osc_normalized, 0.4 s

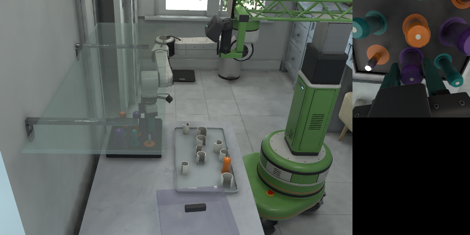R 761 310 86, 0 0 -100, 31 -95 0, 45. Base. Camera 678 1599 929, -2 -85 -53, -100 1 3

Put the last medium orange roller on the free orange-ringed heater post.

[-0.003, -0.004, 0.101, 0.000, 0.000, 0.000, -0.10, 0.000, 0.000, 0.000]
